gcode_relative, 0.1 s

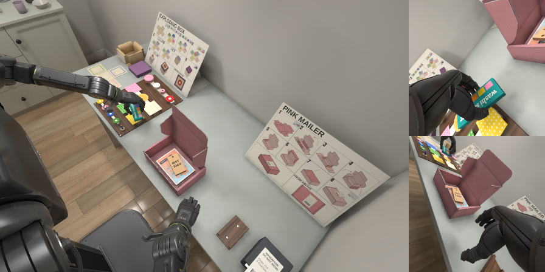R 334 -211 128, 11 7 -99, 84 52 14, 64, tips 13 1 104, 17 77 105, 3 77 105, -11 78 102, -24 79 90. L 459 295 112, 7 2 -100, -95 30 -6, 37, tips 12 -14 104, 17 -63 105, 3 -64 105, -10 -64 102, -24 -60 92. Base. Camera 233 -364 858, 41 39 -82, 74 -67 5

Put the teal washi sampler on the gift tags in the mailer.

T1 G91 G1 X0.0 Y0.0 Z0.0 A0.0 B0.0 C0.0 S64.5
T2 G91 G1 X-7.9 Y-22.1 Z-1.5 A-0.4 B-0.7 C2.3 S21.8
